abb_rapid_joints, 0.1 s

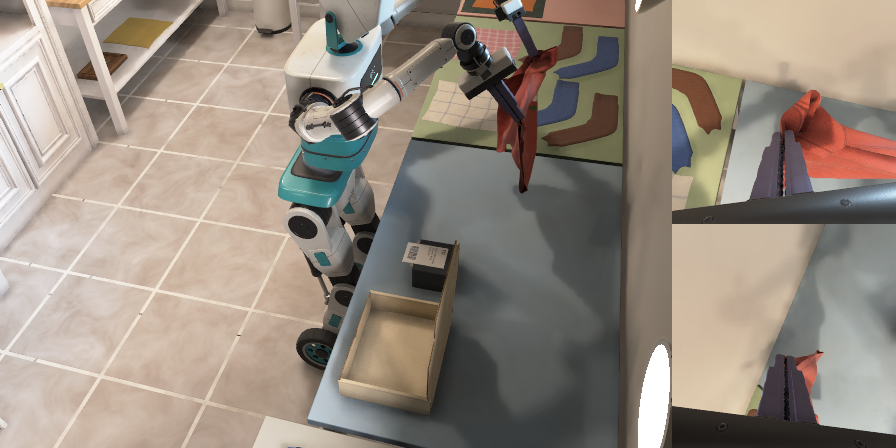R joints 134 40 -101 92 -79 78 126, 563 -169 473, 57 13 -81, -77 -26 -58, 2. L joints 116 47 -83 96 -88 86 -109, 559 201 433, 53 -16 -83, 23 -92 33, 4. Torso joints 375. Base. Camera 642 -1583 1452, -27 67 -69, 95 32 -7
T_ROB_R: MoveAbsJ [133.7,39.6,-101.2,92.2,-79.0,78.4,125.6], vmax, fine, tool0;
T_ROB_R: g_MoveTo 2.2;
T_ROB_L: MoveAbsJ [116.3,47.1,-82.7,96.5,-88.1,86.1,-109.1], vmax, fine, tool0;
T_ROB_L: g_MoveTo 3.9;
Set_torso [374.9];
Set_base [0.0,0.0,0.0];

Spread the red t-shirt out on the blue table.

T_ROB_R: MoveAbsJ [130.8,37.2,-101.6,87.0,-81.4,75.6,123.5], vmax, fine, tool0;
T_ROB_R: g_MoveTo 0.0;
T_ROB_L: MoveAbsJ [114.2,44.4,-83.7,91.4,-91.1,83.6,-112.2], vmax, fine, tool0;
T_ROB_L: g_MoveTo 0.0;
Set_base [0.0,-0.1,0.0];
